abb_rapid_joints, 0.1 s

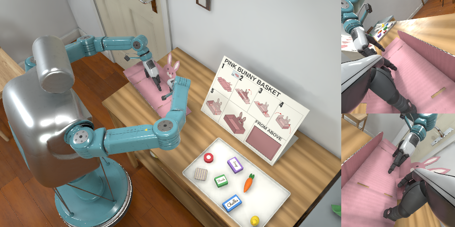R joints 110 38 -104 87 113 -45 -32, 594 -117 35, 0 0 -100, 32 95 0, 47, tips 15 4 124, 15 89 125, 6 44 75. L joints 84 23 -67 78 92 -71 -43, 572 33 12, -1 -1 -100, 0 100 -1, 72, tips 15 13 122, 15 -103 124, 6 -44 74. Torso joints 156. Base. Camera 109 -930 1268, 27 49 -83, 80 -59 -8
T_ROB_R: MoveAbsJ [110.2,38.2,-104.2,87.4,112.9,-45.4,-32.3], vmax, fine, tool0;
T_ROB_R: g_MoveTo 47.5;
T_ROB_R: Set_thumb [15.5,3.8,124.4];
T_ROB_R: Set_index [15.1,88.9,125.3];
T_ROB_R: Set_middle [6.2,43.7,74.6];
T_ROB_L: MoveAbsJ [83.8,22.7,-66.6,78.3,91.9,-70.9,-42.7], vmax, fine, tool0;
T_ROB_L: g_MoveTo 71.8;
T_ROB_L: Set_thumb [15.2,13.2,122.0];
T_ROB_L: Set_index [15.3,-103.4,124.0];
T_ROB_L: Set_middle [6.0,-43.7,74.3];
Set_torso [155.7];
Set_base [0.0,0.0,0.0];

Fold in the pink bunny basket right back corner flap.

T_ROB_R: MoveAbsJ [113.7,41.8,-103.0,92.0,112.9,-48.3,-29.9], vmax, fine, tool0;
T_ROB_R: g_MoveTo 48.2;
T_ROB_R: Set_thumb [15.4,3.7,124.3];
T_ROB_R: Set_index [15.0,89.3,125.3];
T_ROB_R: Set_middle [6.0,43.6,74.1];
T_ROB_L: MoveAbsJ [82.8,22.5,-67.6,77.5,91.1,-70.5,-43.4], vmax, fine, tool0;
T_ROB_L: g_MoveTo 56.3;
T_ROB_L: Set_thumb [15.3,6.3,123.4];
T_ROB_L: Set_index [16.6,-89.7,126.9];
T_ROB_L: Set_middle [6.0,-43.7,74.2];
Set_base [0.0,0.1,0.0];
